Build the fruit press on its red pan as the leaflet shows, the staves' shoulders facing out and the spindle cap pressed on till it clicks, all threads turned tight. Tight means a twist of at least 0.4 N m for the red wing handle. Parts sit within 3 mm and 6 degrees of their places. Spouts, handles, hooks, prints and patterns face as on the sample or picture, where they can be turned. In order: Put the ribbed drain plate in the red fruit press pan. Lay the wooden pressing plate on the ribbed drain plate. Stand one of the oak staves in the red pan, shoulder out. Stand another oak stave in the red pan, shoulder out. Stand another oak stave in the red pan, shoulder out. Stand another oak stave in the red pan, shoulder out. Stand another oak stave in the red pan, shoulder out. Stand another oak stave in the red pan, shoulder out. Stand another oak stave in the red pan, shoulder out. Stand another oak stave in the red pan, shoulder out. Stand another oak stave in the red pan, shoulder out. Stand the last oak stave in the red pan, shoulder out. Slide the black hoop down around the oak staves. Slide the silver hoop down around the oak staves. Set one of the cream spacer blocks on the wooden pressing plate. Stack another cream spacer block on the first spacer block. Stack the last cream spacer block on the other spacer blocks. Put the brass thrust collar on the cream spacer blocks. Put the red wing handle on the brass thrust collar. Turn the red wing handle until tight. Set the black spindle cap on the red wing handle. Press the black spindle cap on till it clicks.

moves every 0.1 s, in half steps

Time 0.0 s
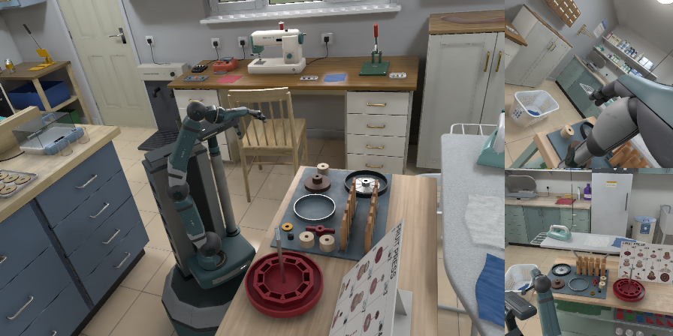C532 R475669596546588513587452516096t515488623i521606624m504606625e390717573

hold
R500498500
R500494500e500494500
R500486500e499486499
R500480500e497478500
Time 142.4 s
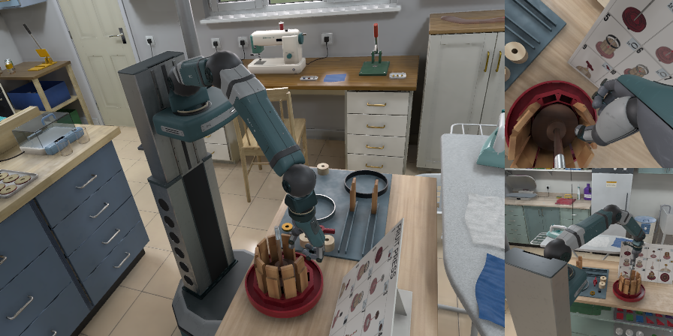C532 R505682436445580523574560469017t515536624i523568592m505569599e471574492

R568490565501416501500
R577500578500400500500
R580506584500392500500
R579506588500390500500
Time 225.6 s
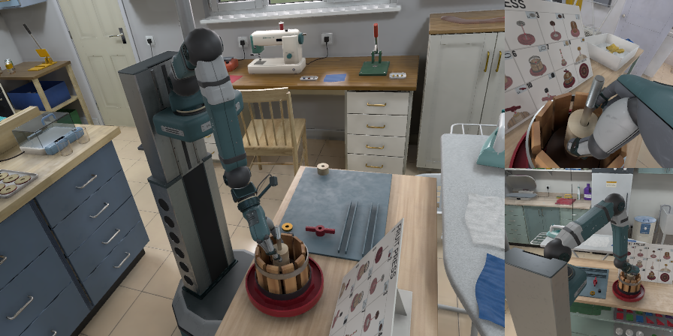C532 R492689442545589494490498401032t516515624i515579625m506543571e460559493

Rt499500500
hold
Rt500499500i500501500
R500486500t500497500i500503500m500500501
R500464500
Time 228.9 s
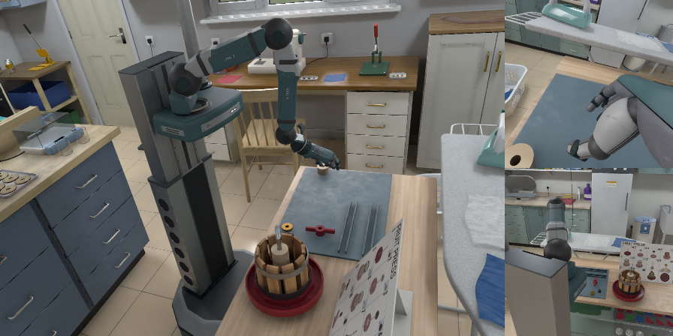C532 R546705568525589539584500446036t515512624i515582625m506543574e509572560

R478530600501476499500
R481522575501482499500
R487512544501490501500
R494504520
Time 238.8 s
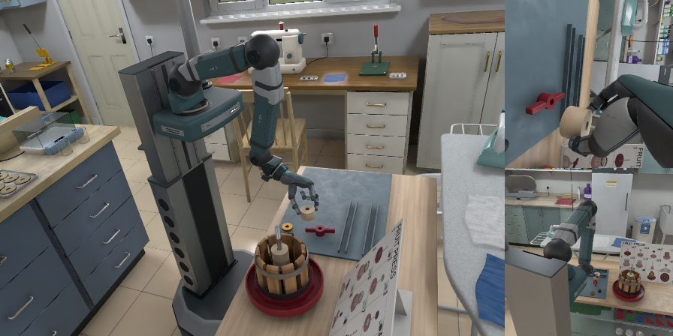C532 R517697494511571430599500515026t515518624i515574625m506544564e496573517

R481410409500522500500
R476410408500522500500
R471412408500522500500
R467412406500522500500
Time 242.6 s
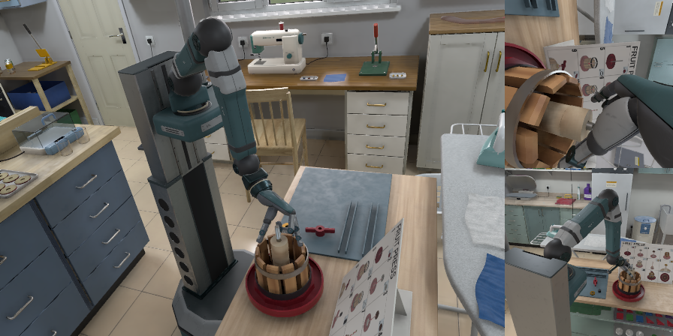C532 R493682443480570432596501473069t515490624i515605624m506543574e466555499

hold
R497478489500502500500t500514501i500489501
R494456477500504500500t500516501i500487501
R494444483t500514498i500488499
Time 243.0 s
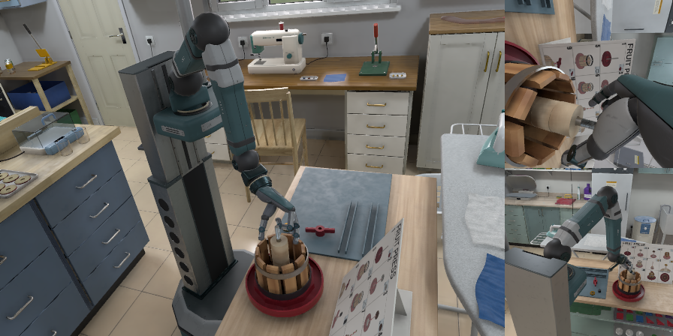C532 R493676441479570432596502473052t515502624i515592625m507544573e464551500

R499442493501502499500t500509493i500489489
R506460514509502494500t501511485i501487482
R514488542513502493500t501510485i501490485
R522522568516502490500t500504491i500497492
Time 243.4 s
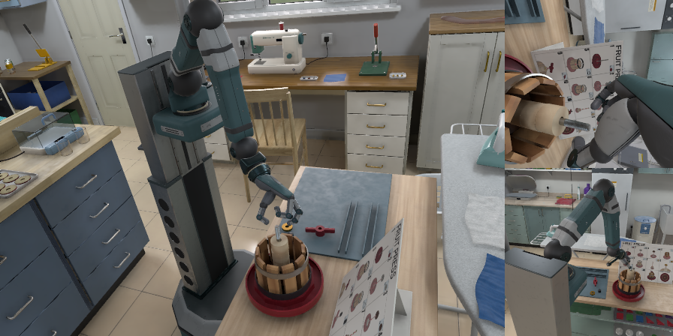C532 R494670446481575437596500471031t516515610i516577608m507543574e462543506

R525552582518502490500t499502497i499500500
R521572589523502489500t500507497i500494498m500500498
R519580596523504489500t500502500i500497499m499500500
R516584599524504490500t501505499i501494498m500500498
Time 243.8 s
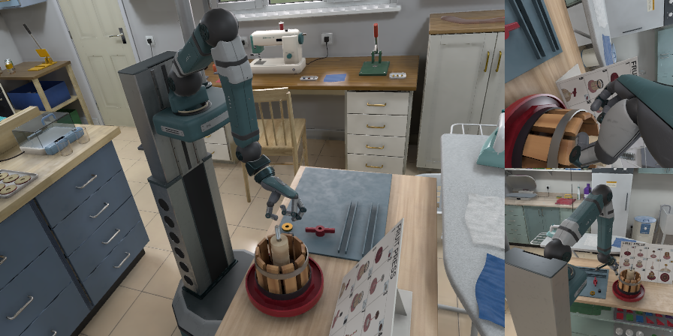C532 R498684464485584448595497469025t516519607i516574607m506543573e471550505

R511586599524504490500t500498500i499503501m500500501
R505588596523504492500t500498499
R502590596524506493500
R500588593523506494500i500502500m500500501
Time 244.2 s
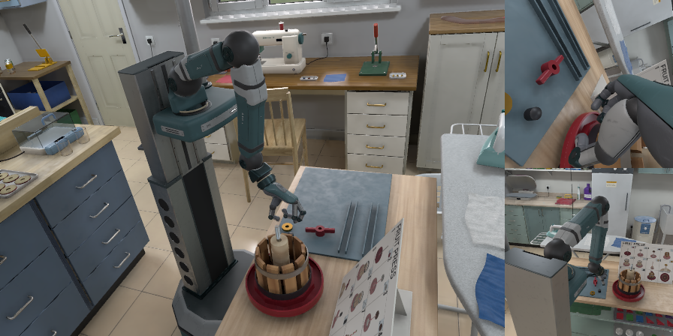C532 R499706488489594466593498464028t516517607i516577608m506543574e482566504

R497582588521506496500
R494566571517504497500
R495546549513504499500
R498522527507502499500
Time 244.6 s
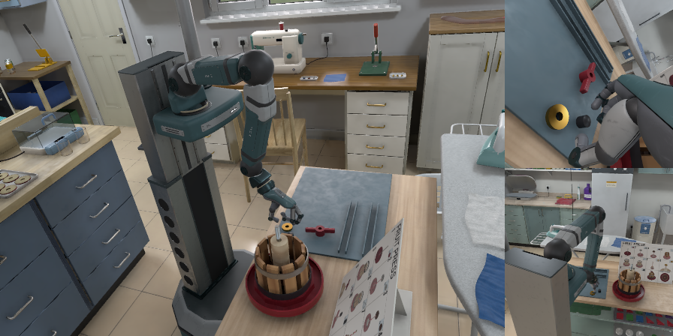C532 R497718501490597477592500461029t516517607i516577608m506543574e491580506

hold
R500500503
hold
R501502501
R504514510500498500500
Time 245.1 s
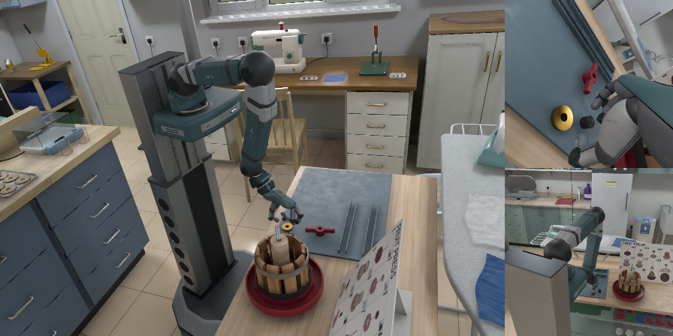C532 R497719502490597478592500461029t516517607i516577608m506543574e491581507

R506528517500494500500
R507534518500494500500
R507534516500494500500
R503528511
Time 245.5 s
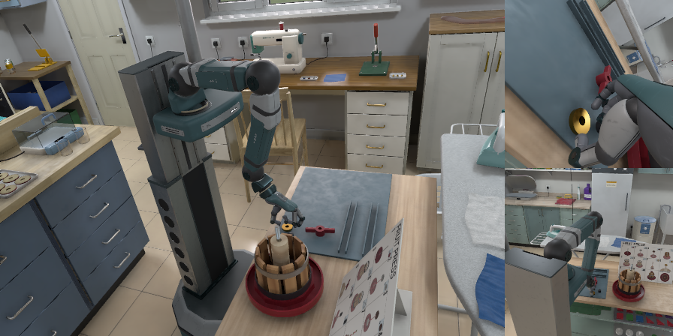C532 R499726506491597477594500465029t516517607i516577608m506543574e494588508

R503520506
R501510501
hold
hold
Rt501505500i501495500
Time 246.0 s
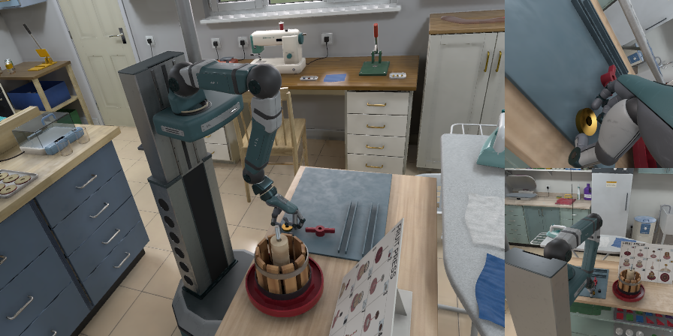C532 R499728506491597477594500465028t516517607i516577608m506543574e495591509

hold
Ri500495500
Rt500503500i500495500
Ri500495500
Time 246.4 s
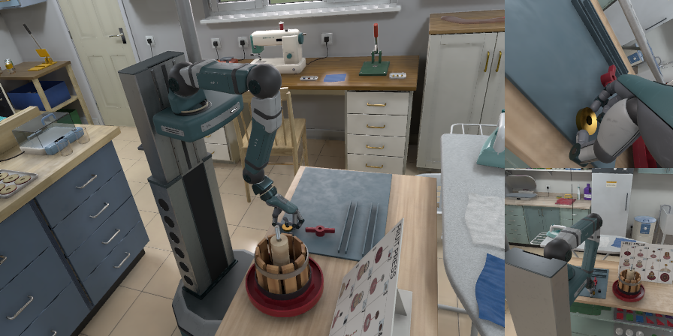C532 R499728506491597477594500465020t517522607i517571608m506543574e495591509

Rt499497500i500499500
Rt500499499i501498499m500500499
Rt500502499m500500497
Ri500496498
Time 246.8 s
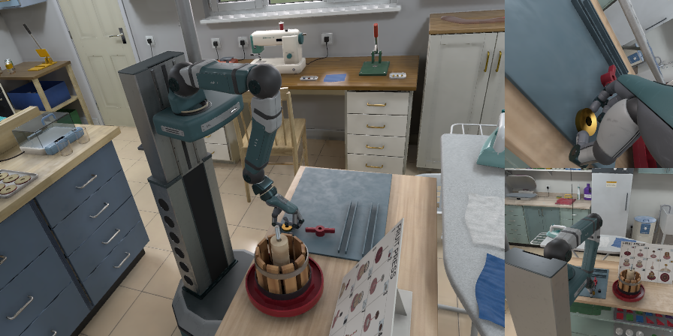C532 R499728506491597477594500465021t516521606i517570608m506543572e495591509

Rt500504499i500496499m500500497
Rm500500497
Rm500500497
Rm500500497
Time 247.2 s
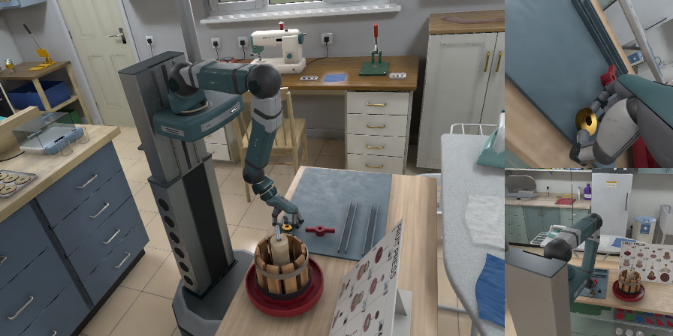C532 R499728506491597477594500465019t517522606i517570608m506543569e495591509

R500496500i501495499m500500497
R501472493500502500500
R503444483500504500500m500501497
R507420456500510500500
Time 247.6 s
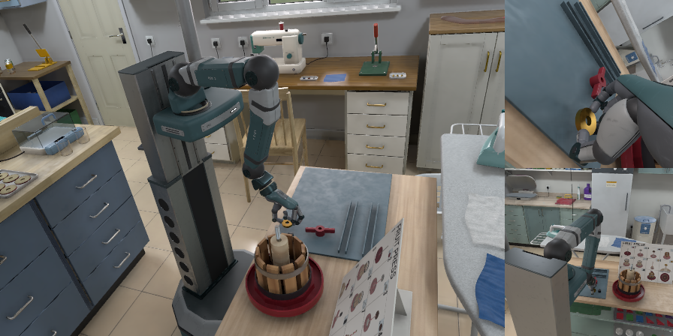C532 R500720503491597478593500463019t517523606i517570608m506544565e494585508

R509406429500514500500
R509398412500516500500
R503400407500518500500
R498400404500518500500
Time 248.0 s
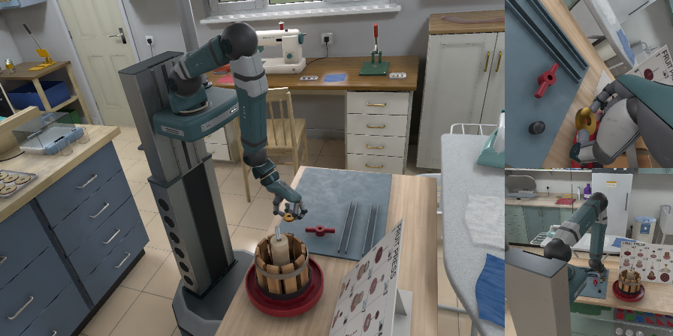C532 R501699485488597479588500452020t517523606i517570608m506544564e482561507

R493400402500518500500
R489402401500518500500
R484404401500518500500
R479406402500516500500
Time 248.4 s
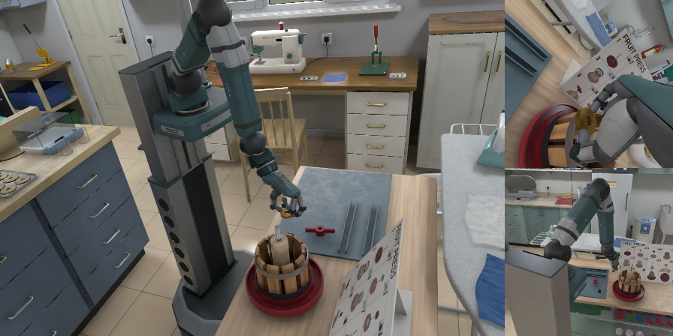C532 R499678464486597481580500441020t517523606i517570608m506544564e467543510

R475410401499516501500
R472430412500516500500
R474456425500514500500
R476488436500510500500
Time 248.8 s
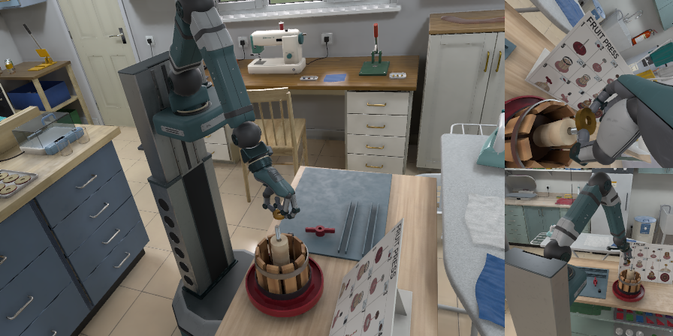C532 R494665447484597483574500432020t517523606i517570608m506544564e458536511

R478512449499508501500
R486514472
hold
R499500499
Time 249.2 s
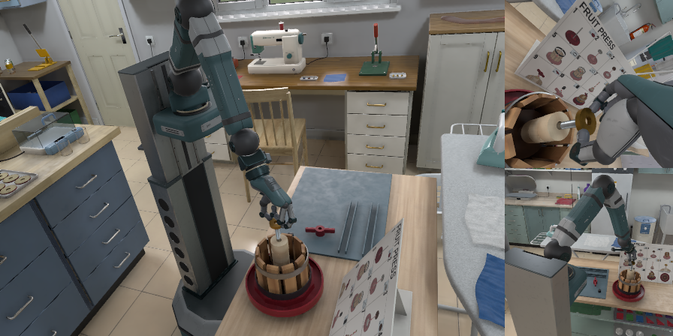C532 R492667441483597483572501430020t517523606i517570608m506544564e457539508

hold
hold
R500506500499500499500
R499514501496500499500
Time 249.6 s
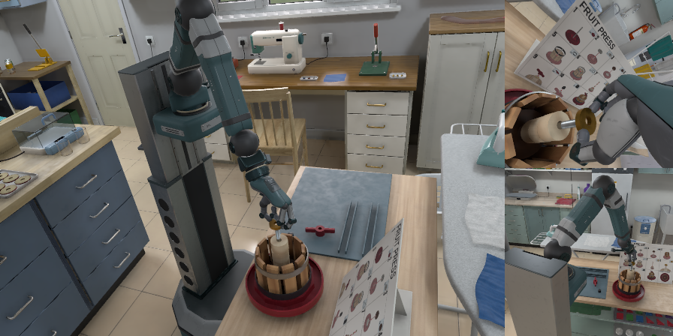C532 R492668441483597482572500430020t517523606i517570608m506544564e457539507

R500520500
R500526500
R500542500
R500554500
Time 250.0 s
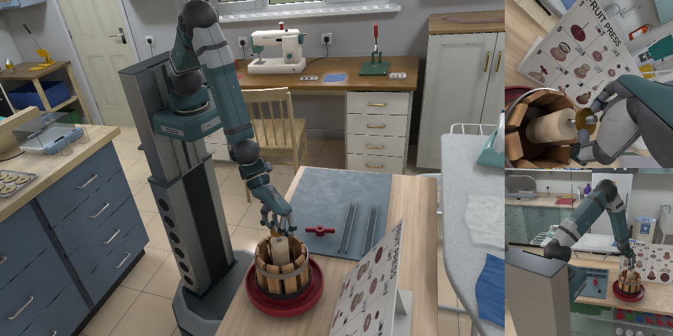C532 R492675441483597481572499430020t517523606i517570608m506544564e459544504

R500548500
R499540504
R499540504501500501500
R497540506
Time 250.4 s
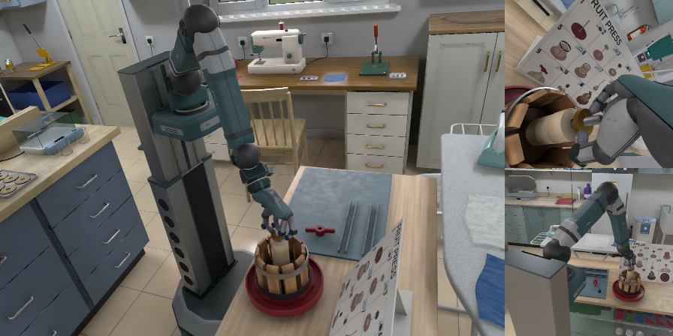C532 R492677440485597480572497430021t517521607i518567608m506545560e460546502

Ri500498499
hold
R496536507
R497528506
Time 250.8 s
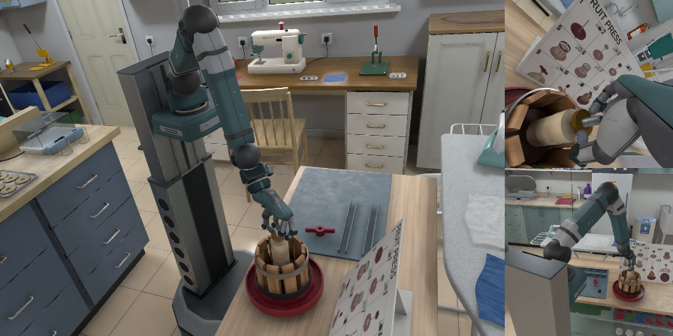C532 R492677440485597481571497430020t517521608i517566607m505545559e460546502

R497516506501498504500
R494508503501500504500
R492500497501504501500
R487498490504510496500
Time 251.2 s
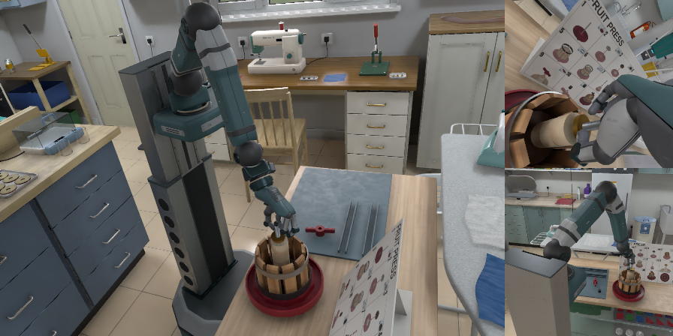C532 R494676442484597484570500429017t517523606i518565607m506545563e460545503

R487502490t500505498i500498499
R490502496
Ri500498500
Rt501502500i500498500
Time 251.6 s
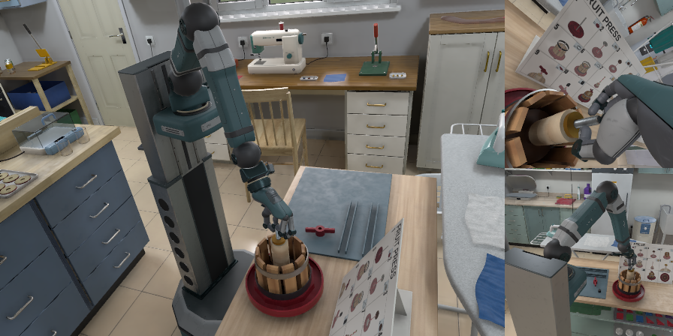C532 R492676441485598485568500427012t517527605i518563606m506545564e459545502

R500500500t501502500i500498500 B500500500
Ri500498500
Rt500502500i500498500
Rt500502500i500498500
Rt500502500i500498500
Rt500502500i500498500
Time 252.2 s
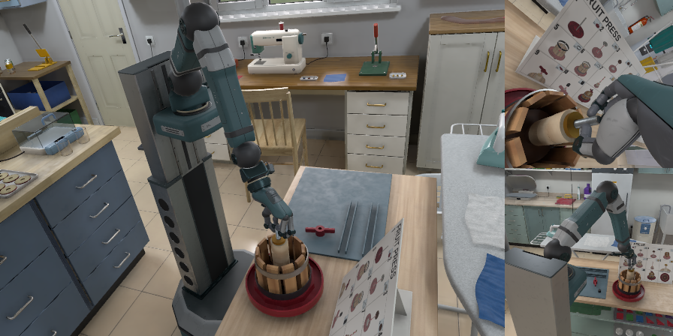C532 R492676441485598485568500427007t517531605i518560606m506545564e459545502

Rt500502500i500498500
Rt500502500i500498500
Rt500503500i500498500
Ri500498500
Ri500498500
Rt500503499i500498500
hold
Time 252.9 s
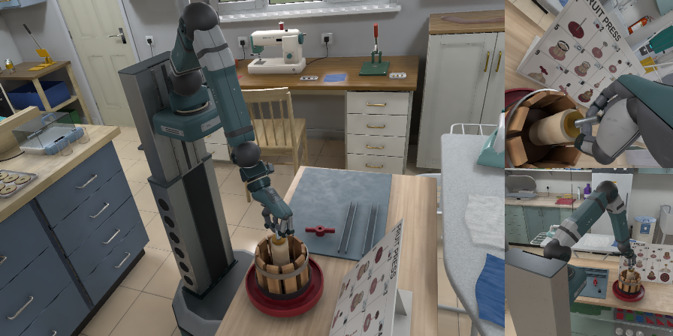C532 R492676441485598485568500427002t517533606i519556607m506545564e459545503

R500486497t501499499i500502500m500500502
R500466497t500493501i499510501
R501454496t499489501i498516501m500500506
R500452497t499489501i498515501m500500506
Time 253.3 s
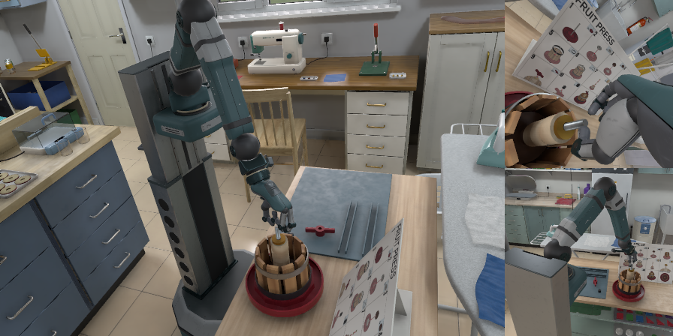C532 R492669441485598485568499427017t517525607i517568608m506544568e458541506

R500470500t499492501m500500506
R499490501t499496499m500499505
hold
hold
R500500500
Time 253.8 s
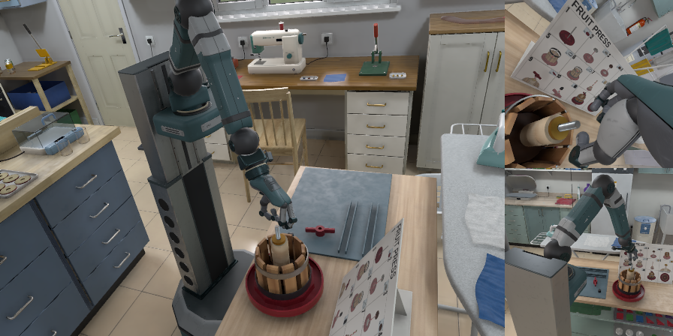C532 R492666441485598485568500427025t516519606i516574608m506543574e456538508

Rt500499503i499502504
Rt502493511i498511512
Rt501482517i498522516
Rt499474513i500523511
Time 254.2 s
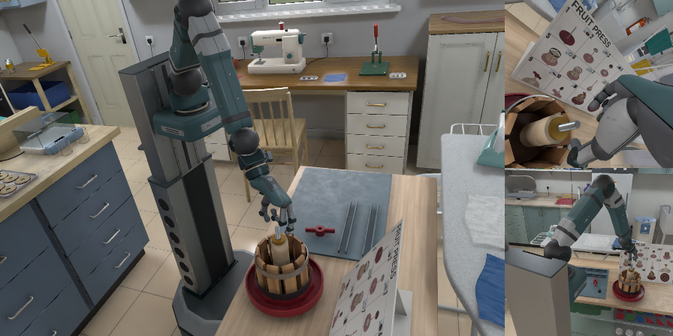C532 R492666441485598485568500427046t517507621i514593624m506543575e456539508

Rt499477506i501518503
Ri501509499
Rt499494499
hold
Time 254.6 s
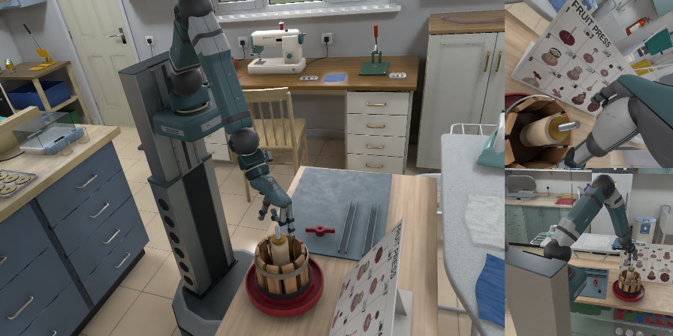C532 R492666441485598485568500427070t516489623i515603624m506543575e456539508

hold
R514508517503504494500t499512501i500491501
R531520537506506489500t500516502i500488501
R546538555507508484500t500514501i500490500
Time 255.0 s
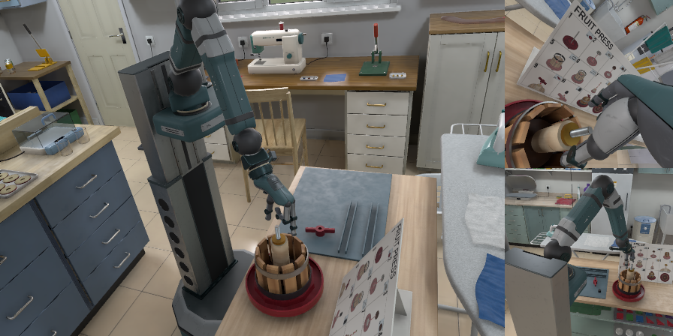C532 R497669446490599488566498425052t515500625i515592627m506543575e458539508

R556552571510512479500t500511500
R556566579511514477500t500510500i500494499
R555572581514512477500t500511500i500490500
R552576581514512477500t500510500i500489500
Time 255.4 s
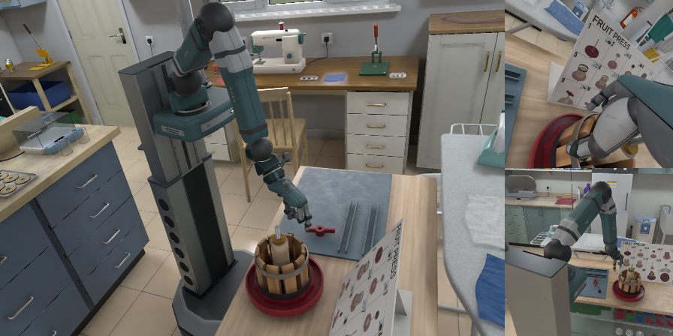C532 R509683463505600498558495419035t515513625i515583626m506543575e468547507

R548580582514512477500t500508500i500489500
R542582585516512479500t501507499i501491499m500500499
R539582585516512479500t500501500i500496500m500501500
R536580582517512480500t500506499i500491499m500500499
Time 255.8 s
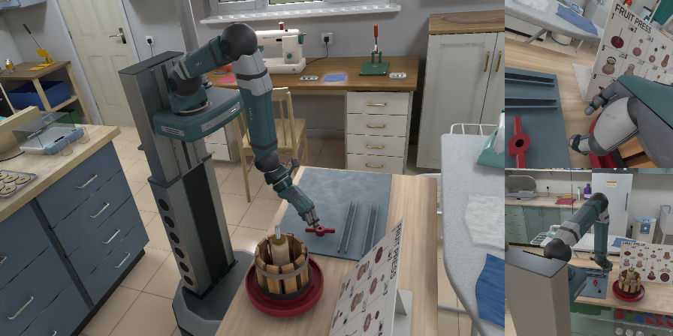C532 R518701481521598508549497413024t516520624i516573625m506544574e482561506

R532578578516510482500t501518496i502480495m500500497
R522560562513508485500t500499500i500502500m500500501
R512542544510506490500m500500501
R506520523506504494500
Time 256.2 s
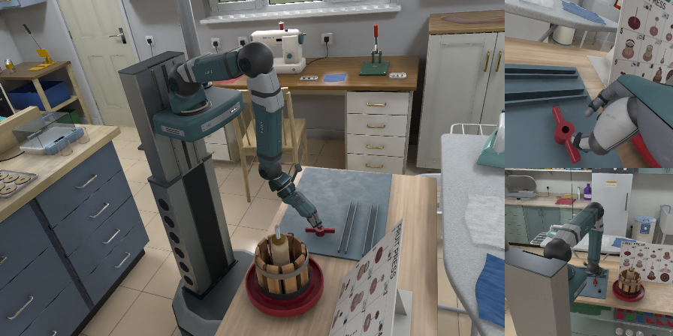C532 R522712493530594515544500410021t516522624i516572625m506543574e491575508

R503506508
hold
hold
R511514503500498500500
R518528507500496500500
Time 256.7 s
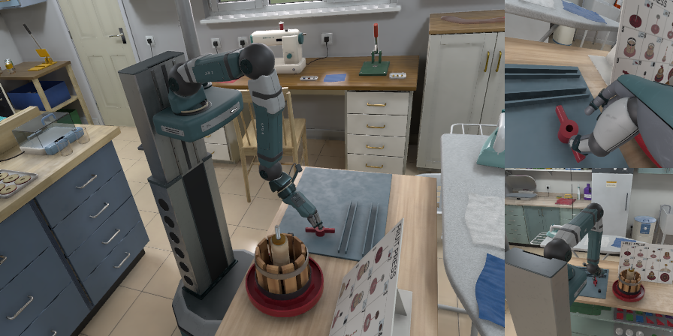C532 R523714493531594515544500410025t515519624i515574625m506543574e492577509

R520536509500494500500
R516532507
R508526506500498500500
R503520503
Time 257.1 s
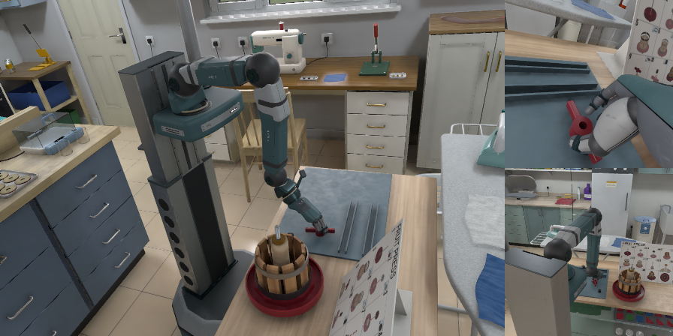C532 R526721495530594516547500412025t515519624i515574625m506543574e495584510

R501512499
hold
hold
hold
Rt500506500i500495500
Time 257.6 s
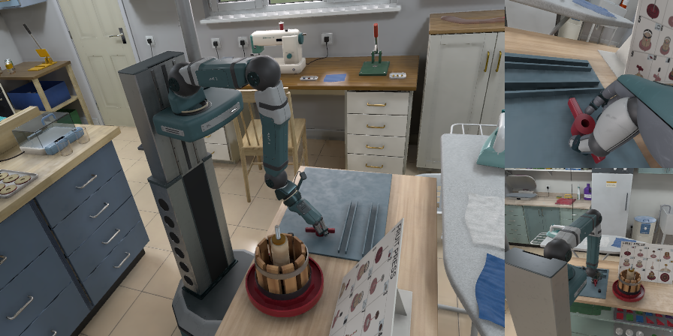C532 R527722495530594516547500412025t515519624i515574625m506543574e495586510

hold
hold
Rt500504500i500495500
Rt500499500
Ri500498500
